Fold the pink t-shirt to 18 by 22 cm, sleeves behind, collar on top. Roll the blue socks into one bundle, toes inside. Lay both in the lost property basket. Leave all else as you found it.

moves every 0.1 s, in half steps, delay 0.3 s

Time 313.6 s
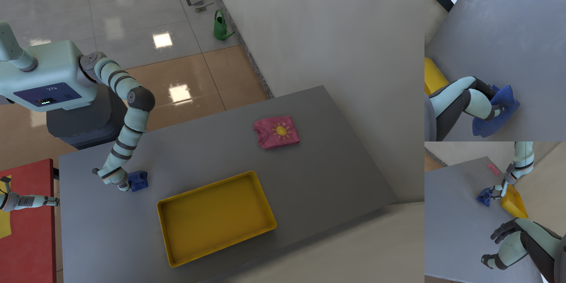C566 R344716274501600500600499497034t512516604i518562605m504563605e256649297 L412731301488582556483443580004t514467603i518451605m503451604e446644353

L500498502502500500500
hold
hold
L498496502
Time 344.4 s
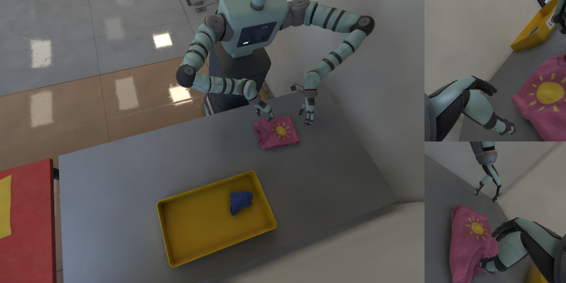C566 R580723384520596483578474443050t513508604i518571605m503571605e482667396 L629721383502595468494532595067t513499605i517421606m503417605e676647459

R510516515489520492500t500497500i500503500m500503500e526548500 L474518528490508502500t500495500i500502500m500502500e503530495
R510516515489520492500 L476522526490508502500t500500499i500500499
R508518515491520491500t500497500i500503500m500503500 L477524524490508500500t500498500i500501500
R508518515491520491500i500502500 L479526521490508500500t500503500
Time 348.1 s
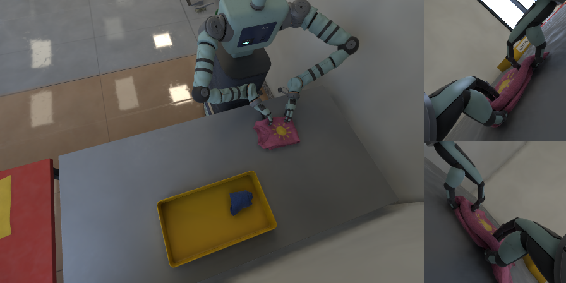C566 R589743388531585458551448431032t513521603i518564605m503567605e495696400 L617743394489584447517554583039t513485604i517433606m503432605e679672460

Ri500499500 Lt500507500
R498502500t500494501i499500500
R498504500t500493501 L498502502i500501500m500501500
R498506502 L498506500498500500500t500507501
R500508500498500498500t500497501i500498500m500498500 Lt500503501m500502500e495506495
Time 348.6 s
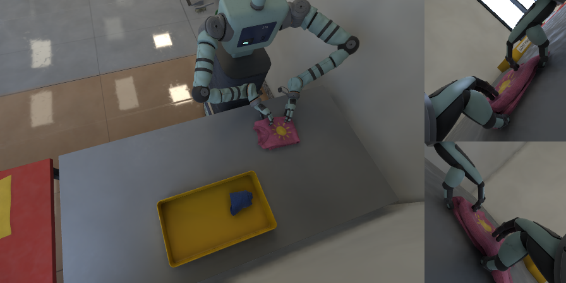C566 R589742388531585458551448432044t513513604i518570605m503570605e495696400 L617742394489584447517554583042t513487604i517432606m503431605e679672460

R502510498495500497500t500499500m500499500 L500508498496500501500t500500501m500501500
R501512496493500495500t501505500i500495500m500497500 L499510496492500501500t501494499i500505499m500503499
R503512493493500493500t501511498i500492499m500495499 L499510492490500502500t501488498i500509499m500505499
R505510493491500493500t501516496i500487498m500492498 L498508490488500502500t501486497i500512498m500507499
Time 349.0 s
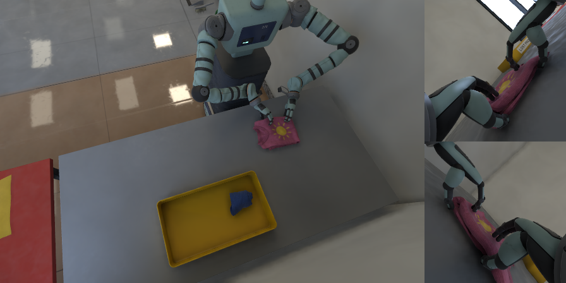C566 R589743388532584456550446432041t513515604i517568605m503568605e495696400 L617742394489583446517555582040t512485604i517432606m503433605e679673460

R505506493491500493500t501515496i500487498m500491498 L499504494488500502500t501486497i500512498m500508499
R504500497491500493500t501512497i500489498m500493499 L498498498488500502500t501487497i500511498m500508499
R500496500493500495500t501509498i500492499m500494500 L498496500492500501500t501490497i500508498m500507499
R500496500495500497500t500507498i500492499m500495500 L498498498494500501500t501492498i500507499m500506499
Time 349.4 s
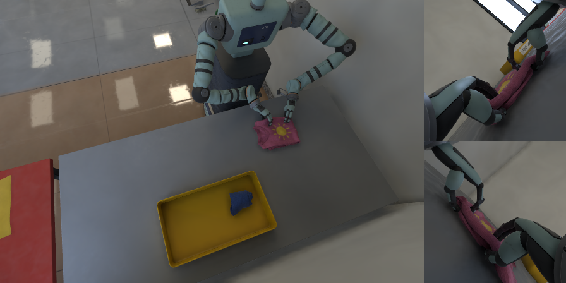C566 R590745386536580452548440436016t514530601i517557604m503561604e495699401 L617745392488579440516561577016t514471602i517444604m503439604e679678461

R502498498t500507498i500492498m500495500 Lt500493498i500507498m500505499
R502500498498500498500t500508497i500491497m500495499 L497498496m500504499
R502500498t500509497i500490497m500495499 L497498496498500500500t500492497i500508497m500505499
Rt500510497 Lt500491497i499509498
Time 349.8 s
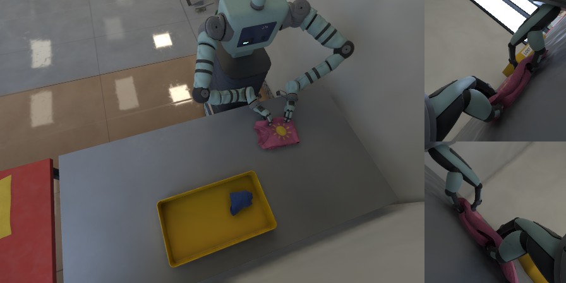C566 R591745386538577449546437438008t514535601i518554604m503555604e496700402 L617745391487576436516565574004t514464601i518448604m503446603e679680461

R500496498502500502500m500496499 L500496498504500499500
R502494498507500505500t500510496i499490497m500495499 L500494498510500498500t500490496i499510497m500504499
R502492498511500508500t500511496i499489497e508480489 L498494498514500498500m500505499e496472484
R502492498511500508500e508478489 L497494496516500498500t501489496i500511496
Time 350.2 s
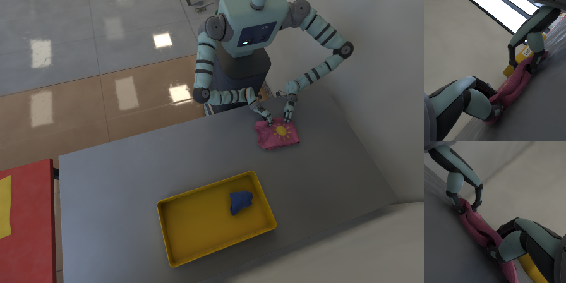C566 R591745385538577449546437438006t514535602i518554604m503554604e496700402 L617744390487576437515565575003t514464601i517449604m503448604e678680461

R502492498511500508500i500488496m501495498e509480491 L497492496516500496500
R500494500511500508500t501512495m501495498e507482491 L498492500516500496500t501488495
R500494500507500505500i500488496 Li500511496m501505498
Rm500495498 L500496500504500499500
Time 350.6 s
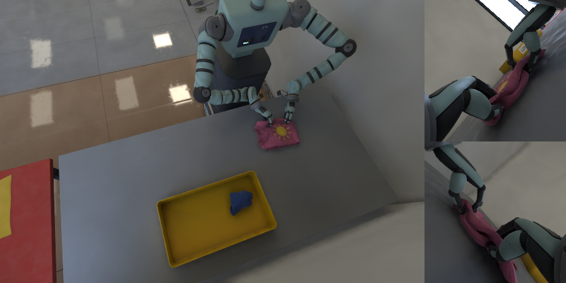C566 R591744384533583456550445433005t514535602i517553605m503553604e497696400 L617744390489583445517556581003t514465602i517449604m503449604e677674458

hold
hold
R498498502m500495498 L498498502
Ri499488496
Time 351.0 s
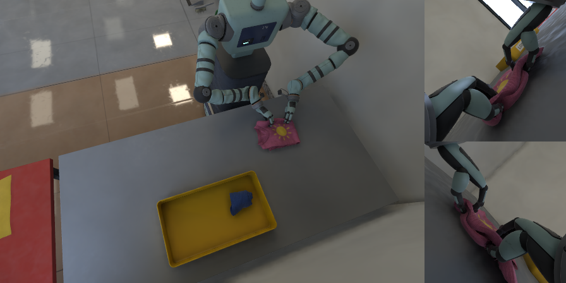C566 R591744384531586458551448431005t515535602i518553605m504552604e497695399 L617744390489586450517552584003t514465602i517449604m504449604e677671457

hold
Rt500513495
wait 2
Rm500494498
R500494500t500514494 L500494500
R500484498 L500484500
R498476498i499487496 L500474498
R498472498 L499470496
R500470498 L501470496
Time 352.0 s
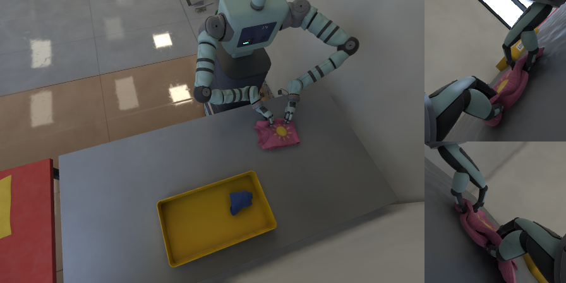C566 R591742384531586458551448431005t515535603i518553605m503551604e497694399 L617742390489586450517552584003t514465602i517449604m504450604e677670457

R499470496i500487495 L502470498
R499470496e501478492 L502472498
R498470498 L501472496
R498474498 L500474498e497478496
